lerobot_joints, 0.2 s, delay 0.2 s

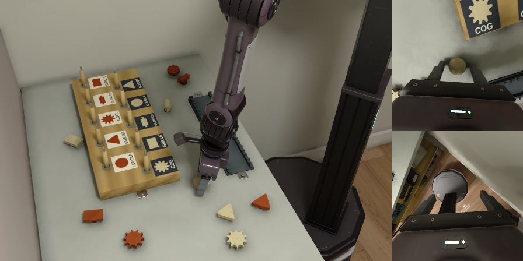R joints -27 11 -21 132 -1 -103 25, 278 -130 988, 0 0 -100, 0 -100 0, 110. L joints 22 89 -104 96 3 -12 113, 172 519 824, 19 8 -98, 40 -92 0, 64. Torso joints 910. Base. Camera -206 1250 1788, 34 -64 -69, -88 -48 0
{"right_j1.pos": -27.3, "right_j2.pos": 10.9, "right_j3.pos": -20.8, "right_j4.pos": 131.7, "right_j5.pos": -1.4, "right_j6.pos": -102.5, "right_j7.pos": 24.7, "right_grip.pos": 100, "left_j1.pos": 21.9, "left_j2.pos": 88.7, "left_j3.pos": -103.6, "left_j4.pos": 95.7, "left_j5.pos": 2.8, "left_j6.pos": -11.7, "left_j7.pos": 113.0, "left_grip.pos": 58, "t1.pos": 910.1, "forward.pos": 0.0, "left.pos": 0.0, "turn_left.pos": 0.0}

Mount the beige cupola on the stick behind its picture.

{"right_j1.pos": -27.3, "right_j2.pos": 10.9, "right_j3.pos": -20.8, "right_j4.pos": 131.7, "right_j5.pos": -1.4, "right_j6.pos": -102.5, "right_j7.pos": 24.7, "right_grip.pos": 100, "left_j1.pos": 21.8, "left_j2.pos": 87.6, "left_j3.pos": -103.5, "left_j4.pos": 94.8, "left_j5.pos": 2.5, "left_j6.pos": -12.2, "left_j7.pos": 113.2, "left_grip.pos": 21, "t1.pos": 910.2, "forward.pos": 0.0, "left.pos": 0.0, "turn_left.pos": 0.0}
